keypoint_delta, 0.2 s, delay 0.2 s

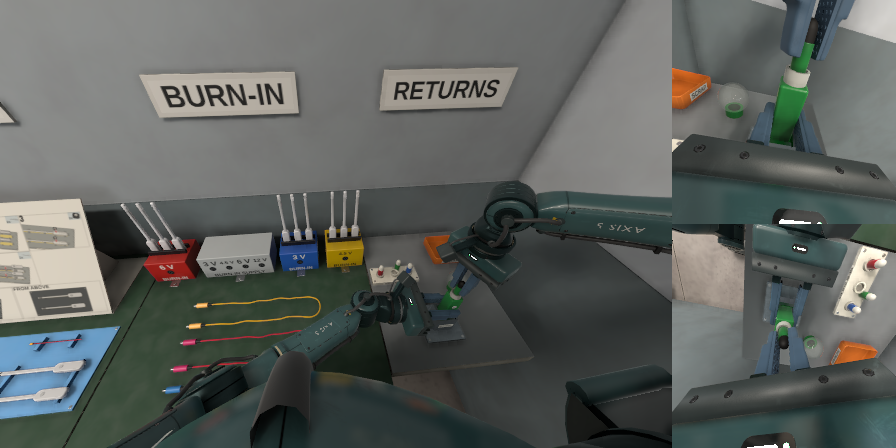R 262 430 281, 0 100 -1, -50 1 87, 13. L 265 512 281, 98 14 10, 10 0 -99, 27. Base. Camera 594, 0 67 74, 100 0 0

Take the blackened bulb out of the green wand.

R500482530492500505508499502 L500505499499502506499502496 B500500500
